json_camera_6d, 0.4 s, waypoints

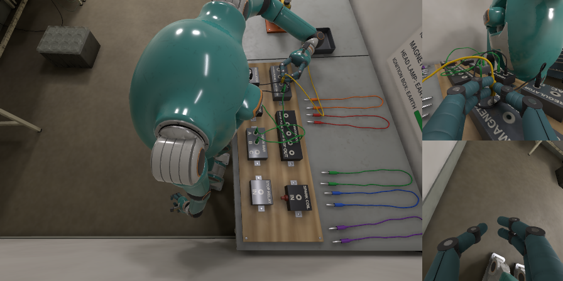R -213 354 1184, -59 5 81, -17 -98 -7, 17, tips 0 -18 145, 12 16 146, -12 16 146. L 312 -270 853, -64 75 -19, -76 -57 31, 0, tips 0 9 144, 12 -7 146, -12 -10 147. Base. Camera 1580, -5 -36 -93
{"right": {"position": [-0.213, 0.354, 1.184], "rotation": [-0.790, 0.180, -0.586, -0.174, -0.983, -0.067], "gripper": 0.017, "thumb": [0.000, -0.018, 0.145], "index": [0.012, 0.016, 0.146], "middle": [-0.012, 0.016, 0.146]}, "left": {"position": [0.312, -0.270, 0.853], "rotation": [-0.128, -0.343, -0.930, -0.760, -0.569, 0.314], "gripper": 0.000, "thumb": [0.000, 0.009, 0.144], "index": [0.012, -0.007, 0.146], "middle": [-0.012, -0.010, 0.147]}, "base": [0.000, 0.000, 0.000]}

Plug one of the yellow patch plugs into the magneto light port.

{"right": {"position": [-0.213, 0.354, 1.184], "rotation": [-0.791, 0.180, -0.585, -0.174, -0.982, -0.067], "gripper": 0.017, "thumb": [0.000, -0.017, 0.145], "index": [0.012, 0.016, 0.147], "middle": [-0.012, 0.016, 0.147]}, "left": {"position": [0.309, -0.268, 0.853], "rotation": [-0.128, -0.339, -0.932, -0.759, -0.572, 0.312], "gripper": 0.009, "thumb": [0.000, 0.014, 0.144], "index": [0.012, -0.012, 0.145], "middle": [-0.012, -0.015, 0.147]}, "base": [0.000, 0.000, 0.000]}
